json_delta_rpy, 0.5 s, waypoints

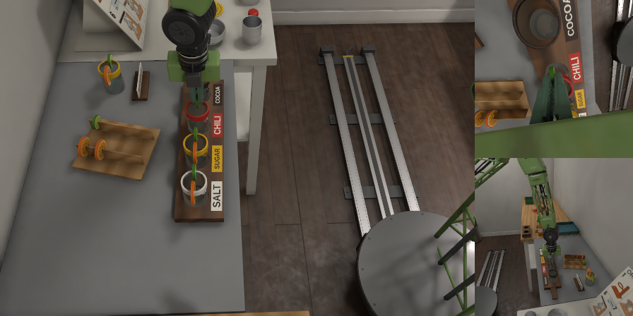R 770 -129 81, 0 0 -100, -99 -11 0, 5. Base. Camera 618 567 881, 4 -56 -83, -100 -9 1

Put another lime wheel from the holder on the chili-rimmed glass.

{"arm": {"position": {"x": -0.1, "y": 0.0, "z": -1.5}, "grip": 0.18}, "base": {"forward": 0.0, "left": 0.1, "turn_left": 0.0}}
